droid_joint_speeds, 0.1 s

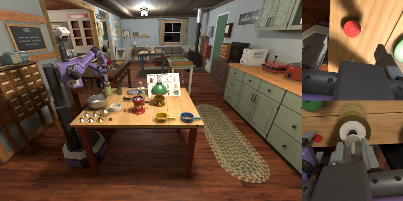R joints 129 -3 52 88 -22 -72 115, 456 54 238, -1 0 -100, -53 -85 0, 33. L joints 97 49 58 102 68 74 -97, 487 230 66, 1 0 -100, 78 -63 0, 94. Torso joints 764. Base. Camera -140 -1699 730, 54 72 -43, 79 -61 -2

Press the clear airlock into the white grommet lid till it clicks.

[-0.04, -0.03, -0.03, -0.01, -0.03, 0.06, -0.01, 0.74, 0.00, 0.00, 0.00, 0.00, 0.00, 0.00, 0.00, 0.00, 0.000, 0.000, 0.000, 0.00]
